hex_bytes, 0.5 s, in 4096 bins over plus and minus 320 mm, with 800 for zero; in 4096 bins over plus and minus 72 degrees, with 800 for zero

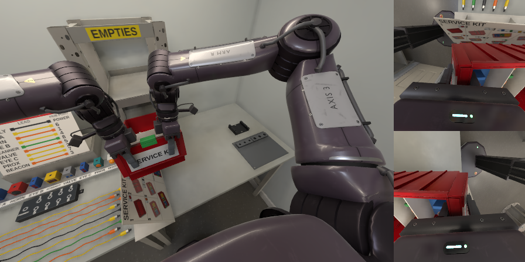R -102 387 307, -5 97 -24, 42 -20 -89, 33. L -216 389 256, 21 97 -13, -38 20 90, 31. Base. Head -24 45. Camera 787, 0 70 72, 100 1 0

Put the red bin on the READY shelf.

7FB8037E27F3802804FEF7FF7FD7E581D802802FF5800800800800800
